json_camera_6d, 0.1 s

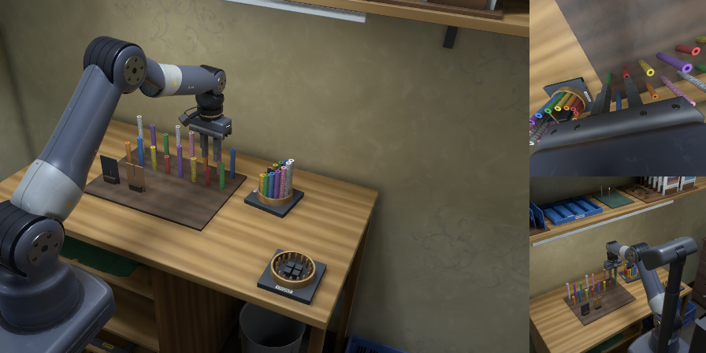R -153 -62 1358, -5 83 55, -88 -30 38, 28. Base. Camera 831, 5 -83 -55
{"arm": {"position": [-0.153, -0.062, 1.358], "rotation": [-0.477, 0.463, -0.747, -0.878, -0.299, 0.375], "gripper": 0.028}, "base": [0.000, 0.000, 0.000]}

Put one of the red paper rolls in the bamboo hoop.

{"arm": {"position": [-0.164, -0.051, 1.383], "rotation": [-0.477, 0.465, -0.746, -0.877, -0.302, 0.373], "gripper": 0.028}, "base": [0.000, 0.000, 0.000]}
